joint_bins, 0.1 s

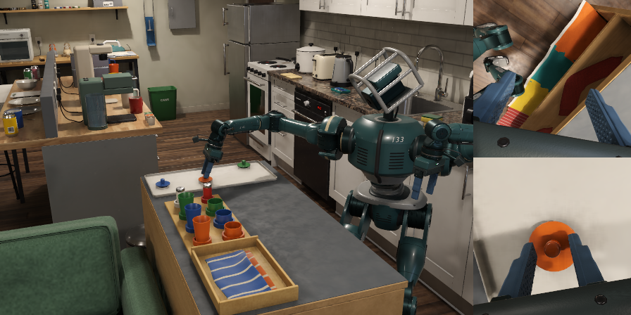R joints 86 114 -82 91 -96 75 23, 265 -702 39, 25 -24 -94, -70 -72 0, 37. L joints 130 54 -105 114 -62 90 -52, 388 204 164, 6 -10 -99, 93 -34 9, 80. Torso joints 267. Base. Camera 1986 420 811, -82 -46 -32, -48 88 -2

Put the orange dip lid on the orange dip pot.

128 128 128 128 128 128 128 86 128 128 128 128 128 128 128 186 128 128 128 128
